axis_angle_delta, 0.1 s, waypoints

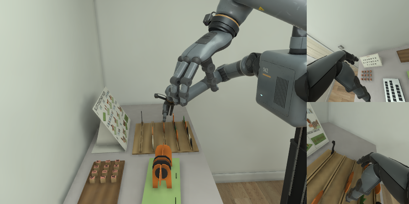R 492 -494 115, 20 -2 -98, -21 -98 -3, 96, tips 17 -9 123, 29 103 124, 6 103 124, -18 103 121. L 539 332 533, 0 0 -100, -91 -42 0, 96, tips 17 13 122, 29 -106 123, 6 -107 125, -18 -107 121. Base. Camera 686 844 701, -9 -94 -34, -99 11 -4

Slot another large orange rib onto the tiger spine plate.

right position: -0.1 0.1 -0.2; rotation: -0.58 0.03 0.82 0.4; gripper: 9.6; thumb: -0.1 -0.1 0.0; index: 0.0 -0.1 0.0; middle: 0.0 0.0 0.0; ring: 0.0 0.0 0.0
left position: 0.0 0.0 0.0; rotation: 0.36 0.17 -0.92 0.8
base: 0.0 0.0 0.0
